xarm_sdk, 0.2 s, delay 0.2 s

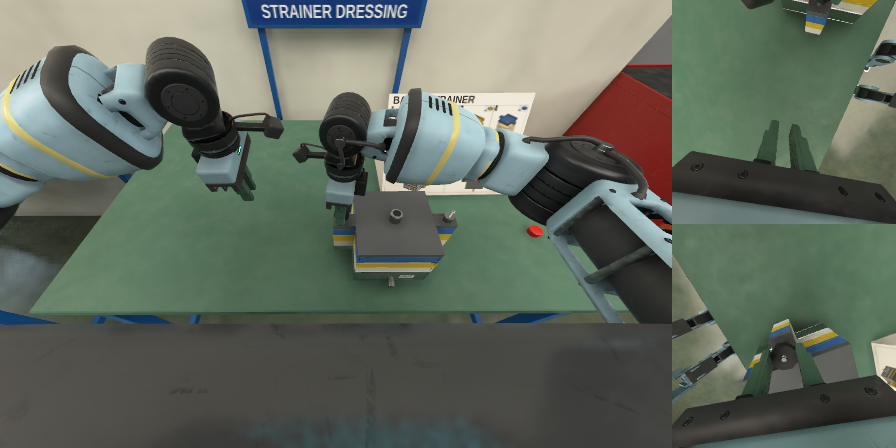R 466 -13 173, 0 1 -100, 99 -16 0, 33. L 466 174 245, 15 -1 -99, -99 -1 -15, 16. Base. Head 0 54. Camera 152 0 568, 58 0 -81, 0 -100 0
right.set_servo_cartesian([466.0, -12.9, 173.3, 180.0, -0.7, 80.7])
right.set_gripper_position(252)
left.set_servo_cartesian([465.5, 174.0, 245.0, -171.3, -0.6, -89.6])
left.set_gripper_position(125)
base.move(0.0, 0.0, 0.0)
head.move(-0.1, 54.5)

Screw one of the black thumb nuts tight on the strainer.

right.set_servo_cartesian([465.9, -12.9, 173.3, 180.0, -0.7, 76.9])
right.set_gripper_position(176)
left.set_servo_cartesian([465.4, 174.0, 245.1, -171.3, -0.6, -89.6])
head.move(-0.2, 54.4)
